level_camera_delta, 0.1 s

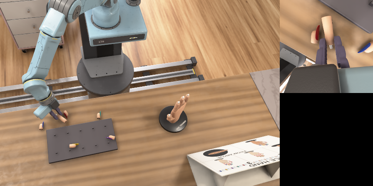R -256 1102 502, 40 88 -28, -57 0 -82, 15. Base. Camera 1129, 9 87 49, 100 -10 0

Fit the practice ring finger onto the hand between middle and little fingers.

R522467501494493507485 B500500500
